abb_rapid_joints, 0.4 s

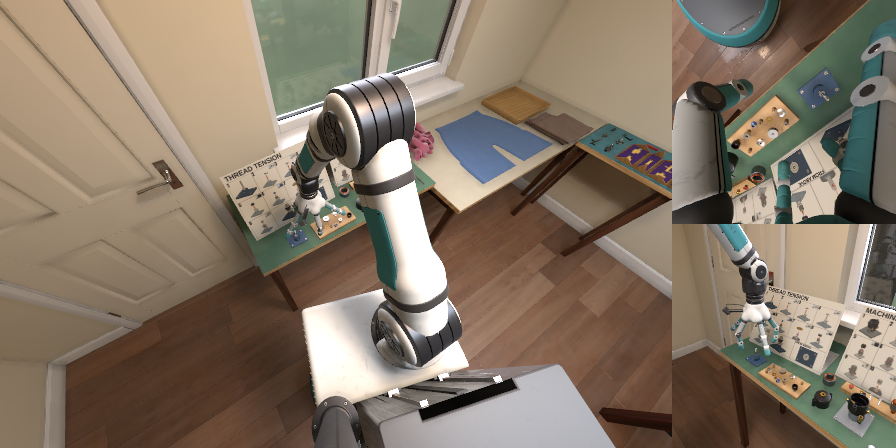R joints -15 33 112 0 36 3, 531 130 156, -1 0 -100, 98 22 -1, 109, tips 0 -67 147, 113 -37 129, 35 48 147, -35 48 147, -113 -37 129. Torso joints 772. Camera 11 171 906, 53 -14 -84, -24 -97 0
MoveAbsJ [-15.4,32.5,112.1,-0.1,35.6,3.0], vmax, fine, tool0;
g_MoveTo 108.6;
Set_thumb [0.0,-66.9,147.0];
Set_index [112.8,-36.8,129.2];
Set_middle [35.3,48.5,147.0];
Set_ring [-35.3,48.5,147.0];
Set_little [-112.8,-36.8,129.1];
Set_torso [772.5];

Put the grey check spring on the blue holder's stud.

MoveAbsJ [-13.9,36.7,111.3,0.1,31.7,14.2], vmax, fine, tool0;
g_MoveTo 79.0;
Set_thumb [0.0,-53.8,147.0];
Set_index [112.8,-36.9,129.3];
Set_middle [25.4,34.3,146.0];
Set_ring [-25.4,34.3,146.0];
Set_little [-112.8,-36.9,129.3];
